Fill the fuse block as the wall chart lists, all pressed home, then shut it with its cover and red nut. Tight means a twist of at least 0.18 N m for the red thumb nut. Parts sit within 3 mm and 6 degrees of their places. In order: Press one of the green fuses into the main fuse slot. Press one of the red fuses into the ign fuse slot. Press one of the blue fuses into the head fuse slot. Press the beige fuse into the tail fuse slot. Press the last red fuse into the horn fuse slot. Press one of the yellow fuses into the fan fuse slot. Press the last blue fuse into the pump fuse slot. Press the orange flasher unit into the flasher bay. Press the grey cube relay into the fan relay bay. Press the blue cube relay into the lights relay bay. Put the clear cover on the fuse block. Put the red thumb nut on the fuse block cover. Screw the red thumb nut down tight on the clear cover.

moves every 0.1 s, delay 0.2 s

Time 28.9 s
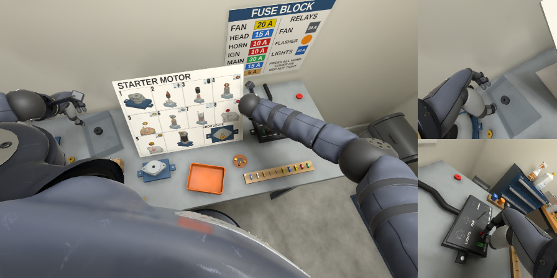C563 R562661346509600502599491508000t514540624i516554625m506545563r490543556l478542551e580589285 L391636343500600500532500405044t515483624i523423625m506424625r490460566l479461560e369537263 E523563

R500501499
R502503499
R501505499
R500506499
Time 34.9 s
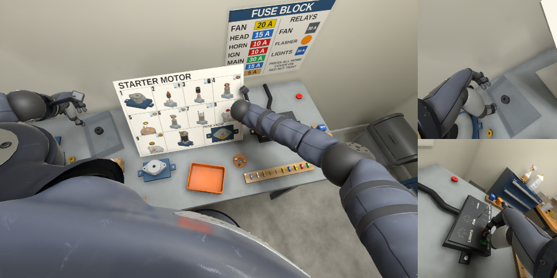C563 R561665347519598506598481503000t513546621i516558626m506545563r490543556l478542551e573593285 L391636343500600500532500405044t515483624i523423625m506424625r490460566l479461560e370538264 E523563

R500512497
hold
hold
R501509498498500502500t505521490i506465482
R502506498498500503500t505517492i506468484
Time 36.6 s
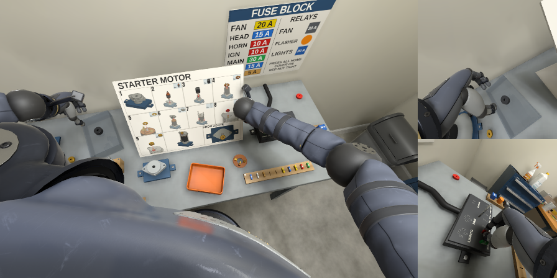C563 R561664347514599504599486504000t513545622i517558626m506545563r490543556l478542551e576592284 L391636343500600500532500405044t515483624i523423625m506424625r490460566l479461560e369537264 E523563

R499503501t502509497i499482493
R499502502t501508497i498483493
R498502500
Rt503508497i501484494
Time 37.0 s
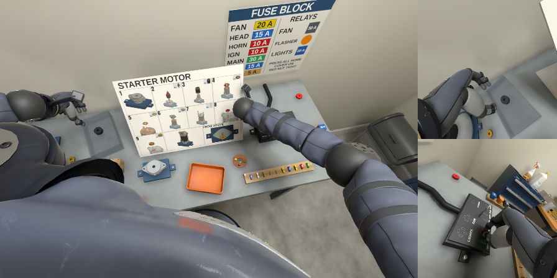C563 R561664346514599504599486504000t514545622i518558627m506545563r490543556l478542551e575593284 L391636343500600500532500405044t515483624i523423625m506424625r490460566l479461560e369537264 E523563

hold
Rt503508497i501484494
hold
hold
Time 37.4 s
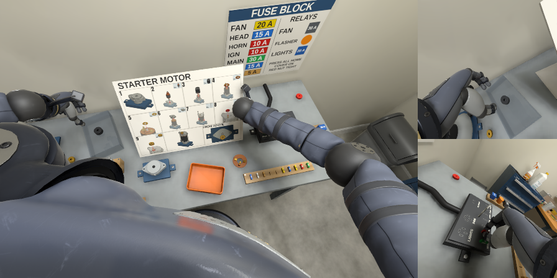C563 R561664346514599504599486504000t514545622i517558627m506545563r490543556l478542551e575593284 L391636343500600500532500405044t515483624i523423625m506424625r490460566l479461560e369537264 E523563

Rt504508497i503485495
R500502499t504506498i502487496
Rt504505499i502489497
R500502500t503503499i501490497
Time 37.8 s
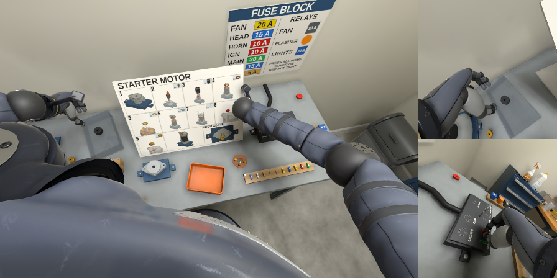C563 R561664347514599504599486504000t513545622i516558626m506545563r490543556l478542551e575592284 L391636343500600500532500405044t515483624i523423625m506424625r490460566l479461560e369537263 E523563

R500501500t503502499i501491497r499500500
R500501500t502502500i500492498m500500501r500500501l501499501
Rt502502500i501493498m500500502r500500502
Ri501494498l501499502
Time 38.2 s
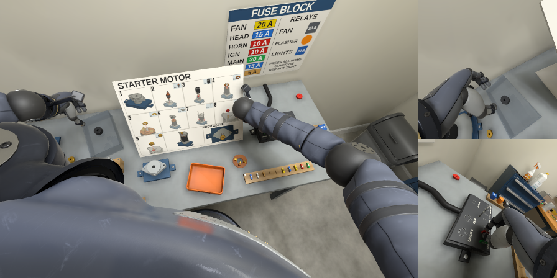C563 R561664347514599504599486504000t514542623i516558626m507545563r490543556l478542551e575592284 L391636343500600500532500405044t515483624i523423625m506424625r490460566l479461560e369537263 E523563

Rt502502499m500499502r500499502
Rm500499502l500500502
hold
Rm500500501r500500501
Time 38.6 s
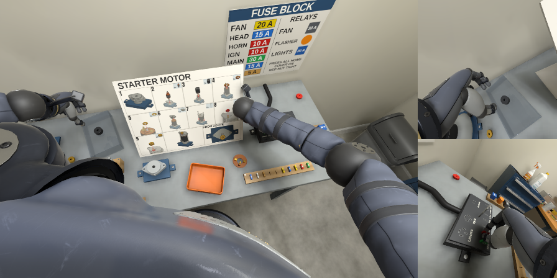C563 R561664347514599504599486504000t514541623i516557626m507544566r490542558l479541553e575592284 L391636343500600500532500405044t515483624i523423625m506424625r490460566l479461560e369537263 E523563

Rm500500501l501499501
R501501500t501502500
hold
R502500500
Rm500500501
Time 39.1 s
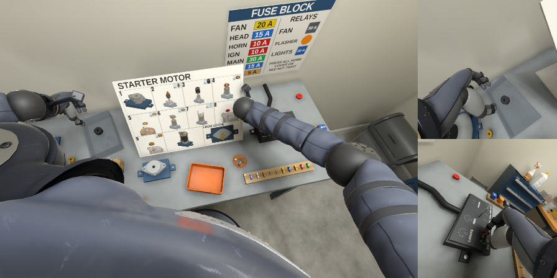C563 R561664347514599504599486504000t514541623i516557626m507544567r490542560l479540554e575592284 L391636343500600500532500405044t515483624i523423625m506424625r490460566l479461560e369537263 E523563

hold
hold
hold
hold
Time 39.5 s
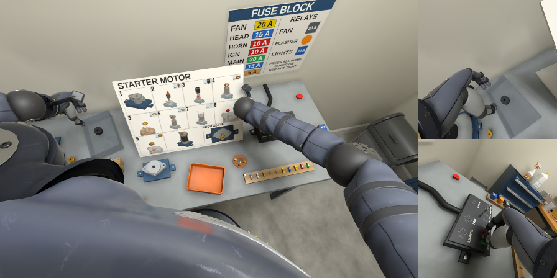C563 R561664347514599503599486504000t514540624i516556626m507544568r490542560l479540555e576592284 L391636343500600500532500405044t515483624i523423625m506424625r490460566l479461560e369537263 E523563

R501501500
hold
hold
Rt501502499i501497499
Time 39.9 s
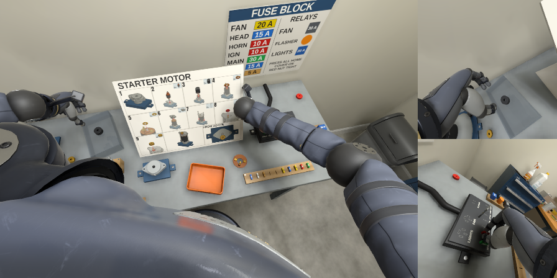C563 R562664347514599504599486504000t514540624i516556626m507544568r490542560l479540555e576592284 L391636343500600500532500405044t515483624i523423625m506424625r490460566l479461560e369537263 E523563

Rt500501500i500499500
Rt500499500i500501500
Rt500498500i499502500
Rt500496500i500503499
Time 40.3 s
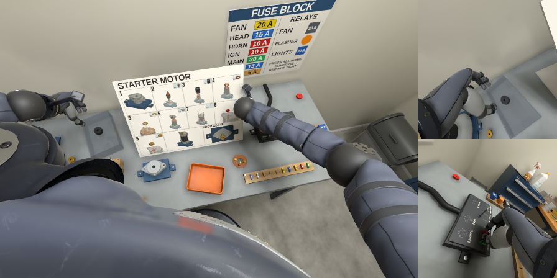C563 R562664347514599504599486504000t514540624i516557626m507544568r490542560l479540555e576592284 L391636343500600500532500405044t515483624i523423625m506424625r490460566l479461560e369537263 E523563

hold
Ri500502500
R500500500t500496501
hold
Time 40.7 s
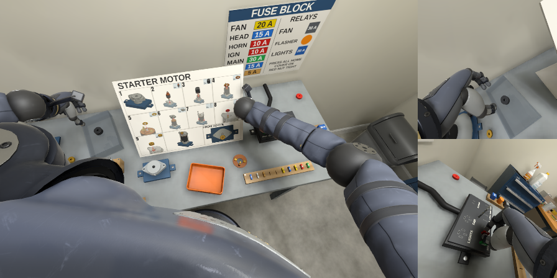C563 R562664347514599503599486504000t514539623i516560625m507544568r490542560l479540555e576592284 L391636343500600500532500405044t515483624i523423625m506424625r490460566l479461560e369538263 E523563

Rt500496501
Rt500496501
R500499500
R501497500t500496501
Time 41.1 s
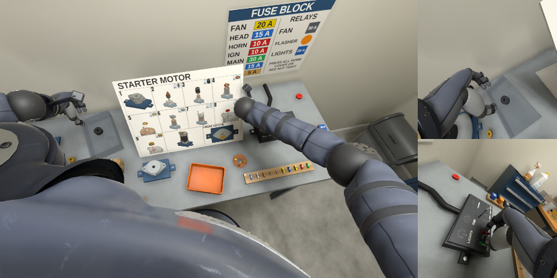C563 R562664347514599503599486504000t514538623i516560626m507544568r490542560l479540555e576592284 L391636343500600500532500405044t515483624i523423625m506424625r490460566l479461560e369538263 E523563

R501496499t500496501
R501497499
R501498500
Rt499500500
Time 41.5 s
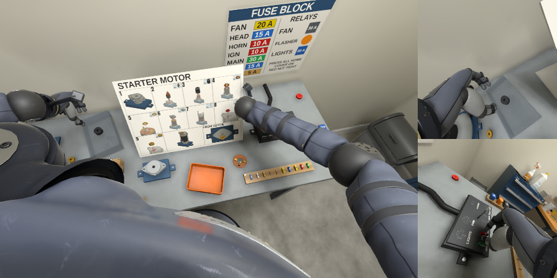C563 R562663346514599503599486504003t514534624i516560626m507544568r490542560l479540555e577592284 L391636343500600500532500405044t515483624i523423625m506424625r490460566l479461560e369537263 E523563

Rt500502500
Rt501502500m500500502r500500502l500500502
Rt501500500i500499500m500499503r500499504
Rm500499504r500499505
Rr500499503l500500502
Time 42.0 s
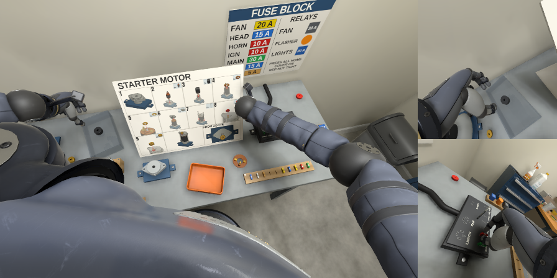C563 R562663346514599503599486504002t514535624i516560626m507544569r490541560l479540555e577592284 L391636343500600500532500405044t515483624i523423625m506424625r490460566l479461560e369537263 E523563

R499500500m500500502r500500502
R498500500m500501502l500500502
hold
Rl500499501
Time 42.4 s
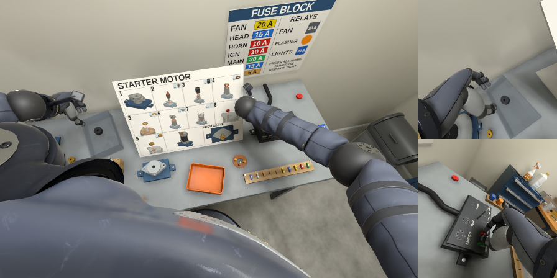C563 R562663346514599504599486504002t514534624i516560626m507543573r490540565l479540558e577592284 L391636343500600500532500405044t515483624i523423625m506424625r490460566l479461560e369537263 E523563

R500500500t501499500
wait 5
R499499500
Rt500498501
hold
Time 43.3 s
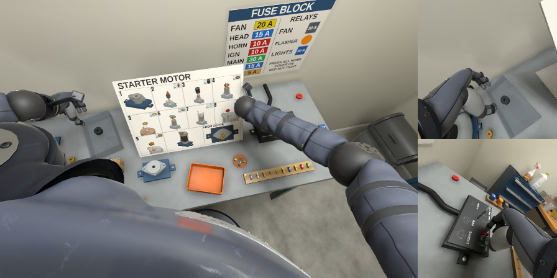C563 R562663347514599503599486504002t515535624i516560626m507544574r490541566l478539559e576592284 L391636343500600500532500405044t515483624i523423625m506424625r490460566l479461560e369537263 E523563

hold
Rt500503500i500495500
Rt500505500
Rt500506500i501494500
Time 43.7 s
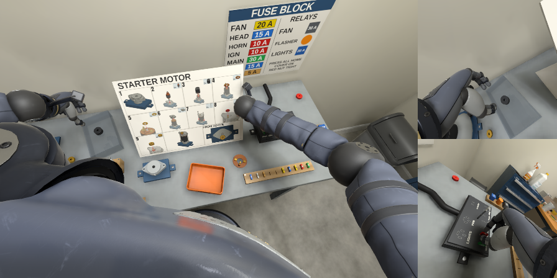C563 R561662347514599504599486504002t515534625i516560626m507544574r490541566l478539559e576592284 L391636343500600500532500405044t515483624i523423625m506424625r490460566l479461560e369538263 E523563

Rt500505500i501494500
Rt500505498i501493498
Rt501514494i502484493m500500497r500500498l501500498
R501501500t503524489i504478489r500500497
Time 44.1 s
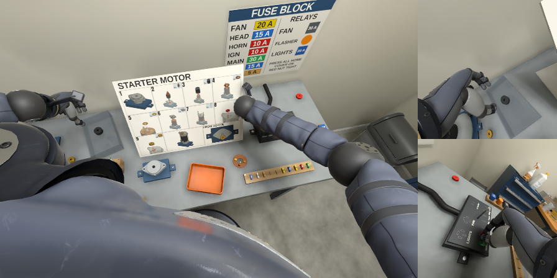C563 R561662347514599504599486504000t515538625i516555627m507544574r490541566l478539559e576592284 L391636343500600500532500405044t515483624i523423625m506424625r490460566l479461560e369538263 E523563

Rt504528487i505479488m500500497l501501497
Rm500500497r500500497
Rt504525489i505477488m500500497l500500498
Rt504523490m500500497r499500497l500500498
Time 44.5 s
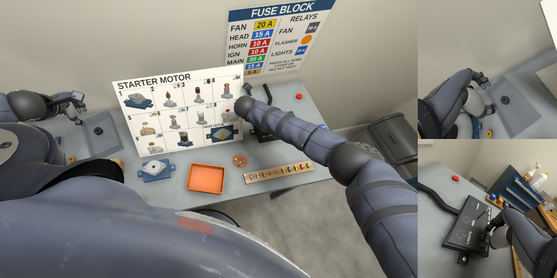C563 R562663347514599503599486504000t515540624i516553625m507544571r491541563l479540556e576592284 L391636343500600500532500405044t515483624i523423625m506424625r490460566l479461560e369537263 E523563

hold
Rm500500497r500500497l500501498
hold
Rm500500497r500501498l500501498
Rt505527487i506472485l500501498
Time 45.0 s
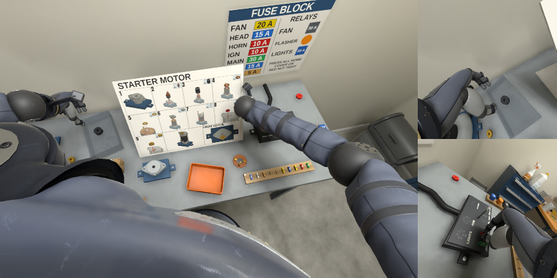C563 R562663347514599503599486504000t515540624i516554625m507544566r490540559l479540553e576592284 L391636343500600500532500405044t515483624i523423625m506424625r490460566l479461560e369537263 E523563

R499501499t505533483i507467480m500501498r500501499
R498503499t506533482i508466479r500501499
R498505500t506533482
R499507500r499501499
R499508499
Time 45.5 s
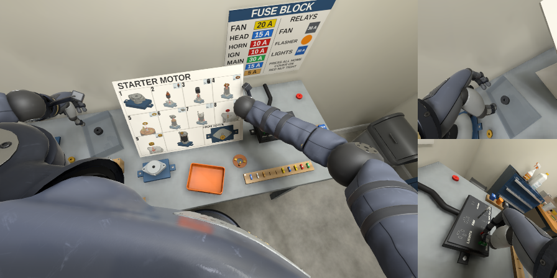C563 R561663347514599504599486504000t515541623i516554625m507545564r490541557l478541551e576592284 L391636343500600500532500405044t515483624i523423625m506424625r490460566l479461560e369537263 E523563

R499509498
R499509498500500500500
R499510498
hold
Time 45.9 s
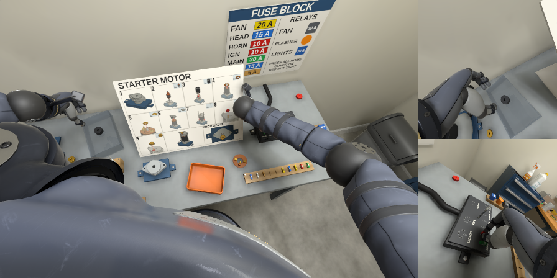C563 R561663347515599504599485504000t515542623i516554625m507545563r490542556l478541551e576592284 L391636343500600500532500405044t515483624i523423625m506424625r490460566l479461560e370538264 E523563

hold
hold
R499511499499500500500
R499512499499500499500
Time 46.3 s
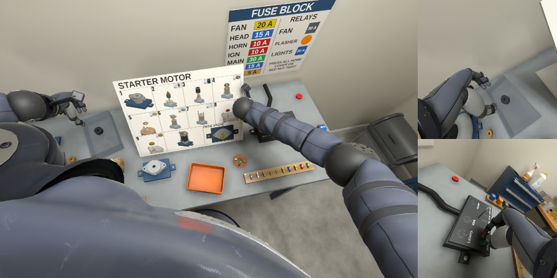C563 R561663347515599505599484504000t515542623i516554625m507545563r489542556l478541551e575593285 L391636343500600500532500405044t515483624i523423625m506424625r490460566l479461560e370538264 E523563

R498513497499500499500
R499514496499500499500
hold
R499514497
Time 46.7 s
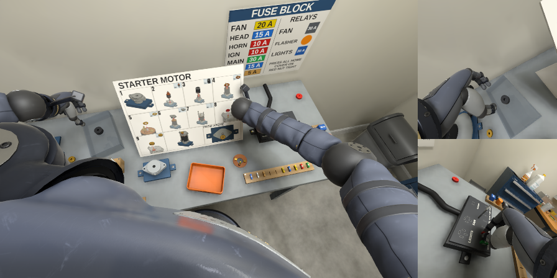C563 R561664348517598505598482504000t514542623i516555626m507545563r489542556l478541551e574593285 L391636343500600500532500405044t515483624i523423625m506424625r490460566l479461560e370538264 E523563

hold
hold
R500513498
hold
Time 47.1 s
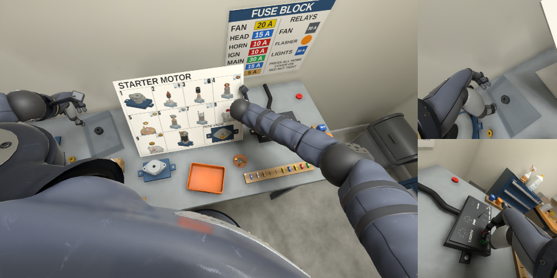C563 R561664347519598506598481503000t514543622i516556626m507545563r489542556l478541551e573593285 L391636343500600500532500405044t515483624i523423625m506424625r490460566l479461560e370538264 E523563

hold
R500514498499500501500
R500515498499500500500
R500516497
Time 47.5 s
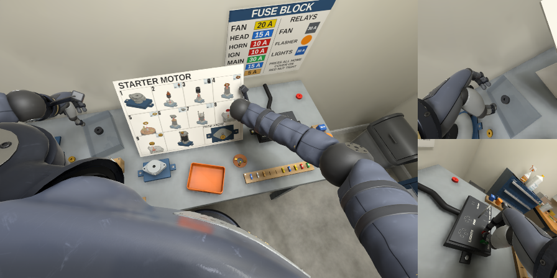C563 R561664348519598505598481503000t514543622i516556626m507545563r489542556l478541551e573593285 L391636343500600500532500405044t515483624i523423625m506424625r490460566l479461560e370538264 E523563

R500516496499500500500
R500516496
R499516497t505527485i508461477
R500514497498500501500
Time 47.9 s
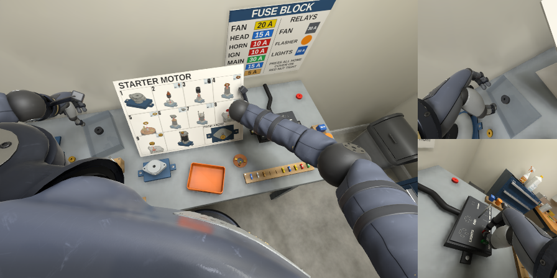C563 R561665348521598506598479503000t515546621i516558626m507545563r489542556l478541551e572594285 L391636343500600500532500405044t515483624i523423625m506424625r490460566l479461560e370538264 E523563

hold
hold
R502510497498500503500t504521489i507461479m500500499r500501499
R502506498498500504500t504515493i506466484
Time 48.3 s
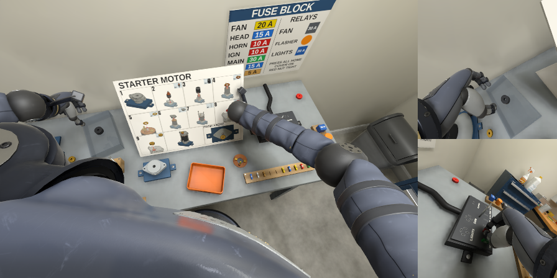C563 R561665348522597506597478504000t515549620i516560627m507545563r489542556l478541551e571594285 L391636343500600500532500405044t515483624i523423625m506424625r490460566l479461560e370538264 E523563

R502504498498500505500t503512495i505470487
R502502499499500505500t502510496i504473489
R501501499499500504500t502509497i504476491
R501501499t502509497i503478492
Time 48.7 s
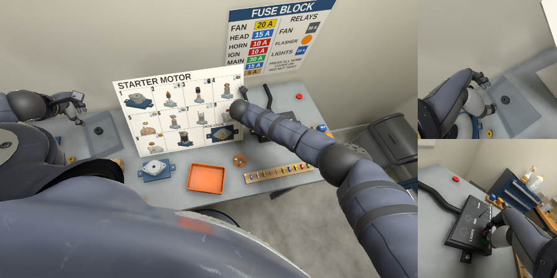C563 R561665347518598505598481504000t515547621i516560627m507545562r490543556l478542551e573593284 L391636343500600500532500405044t515483624i523423625m506424625r490460566l479461560e369537263 E523563

R500501499t502509497i503481493
Rt502509496i503483493
Ri503483494
Ri503484494
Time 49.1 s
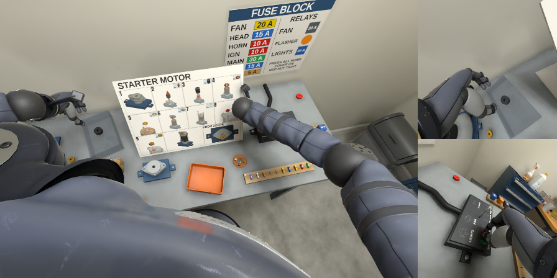C563 R561664347515599504599485504000t514544622i516558627m507545562r490543556l478542551e574593284 L391636343500600500532500405044t515483624i523423625m506424625r490460566l479461560e369537263 E523563

Rt502509497i503485495
hold
Rt501507498i501486496
R501502499t501505498i501488496
R502501499t501503499i501490497
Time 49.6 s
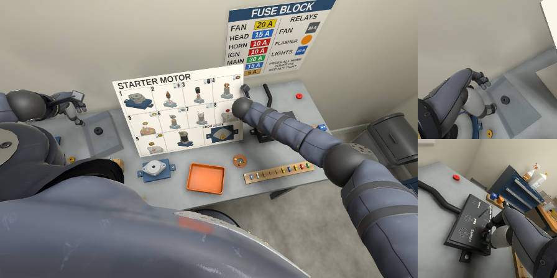C563 R561664347515599504599485504000t515544622i517558627m507545562r490543556l478542551e574593284 L391636343500600500532500405044t515483624i523423625m506424625r490460566l479461560e369537263 E523563

R502501499t501503499i501491497m500500501r500500501
R502501499t501503499m500500502l500500501
Ri501493498r500499502l501500501
Rt501503499m500499502l501499502
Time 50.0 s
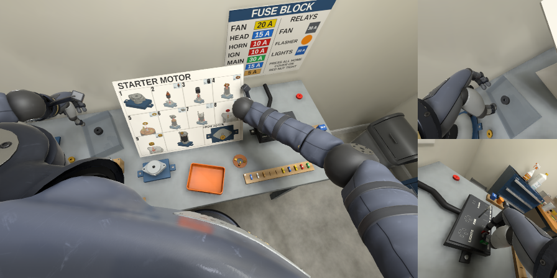C563 R561664347515599504599485504000t515543623i516558627m507545562r490543556l478542551e575593284 L391636343500600500532500405044t515483624i523423625m506424625r490460566l479461560e369537263 E523563

Rt501502499m500499502r500499502
hold
Rt500502500i500496499
Rt500501500i500499500
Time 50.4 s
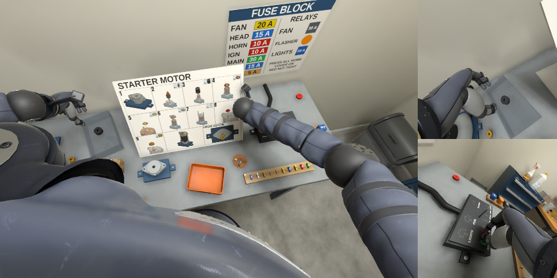C563 R561664347515599504599485504000t515541623i516557626m507544565r490542559l479541553e575593284 L391636343500600500532500405044t515483624i523423625m506424625r490460566l479461560e369537263 E523563

Rt500500499i500501500m500500499r500500499
Rt500499500i500503500
Rt500497500i500504500
hold
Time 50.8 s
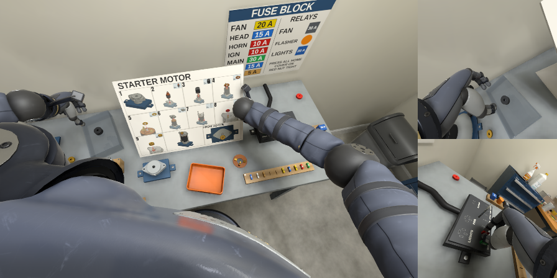C563 R561664347515599504599485504000t515540623i516558627m507544565r490542559l479540553e575593284 L391636343500600500532500405044t515483624i523423625m506424625r490460566l479461560e369537263 E523563

hold
Rt500497501
hold
hold
